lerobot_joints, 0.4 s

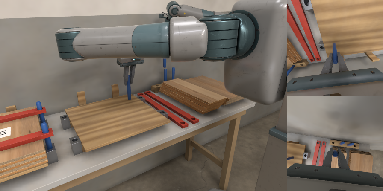R joints 89 20 -75 88 -109 97 -116, 723 -66 287, 31 0 -95, 0 -100 0, 19. L joints 86 50 -90 117 -111 81 -111, 617 250 175, 32 0 -95, -1 100 0, 19. Torso joints 679. Base. Camera -303 685 524, 80 -46 -39, -51 -86 -2
{"right_j1.pos": 88.8, "right_j2.pos": 20.0, "right_j3.pos": -75.3, "right_j4.pos": 88.3, "right_j5.pos": -108.9, "right_j6.pos": 97.0, "right_j7.pos": -115.5, "right_grip.pos": 15, "left_j1.pos": 86.2, "left_j2.pos": 50.1, "left_j3.pos": -90.2, "left_j4.pos": 117.3, "left_j5.pos": -111.1, "left_j6.pos": 81.3, "left_j7.pos": -110.8, "left_grip.pos": 15, "t1.pos": 678.7, "forward.pos": 0.0, "left.pos": 0.0, "turn_left.pos": 0.0}

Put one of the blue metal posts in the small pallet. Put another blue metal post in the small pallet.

{"right_j1.pos": 88.4, "right_j2.pos": 9.7, "right_j3.pos": -75.8, "right_j4.pos": 87.3, "right_j5.pos": -110.5, "right_j6.pos": 99.2, "right_j7.pos": -106.8, "right_grip.pos": 0, "left_j1.pos": 85.4, "left_j2.pos": 66.8, "left_j3.pos": -90.6, "left_j4.pos": 125.0, "left_j5.pos": -110.4, "left_j6.pos": 77.7, "left_j7.pos": -119.1, "left_grip.pos": 0, "t1.pos": 682.3, "forward.pos": 0.0, "left.pos": -0.1, "turn_left.pos": 0.0}
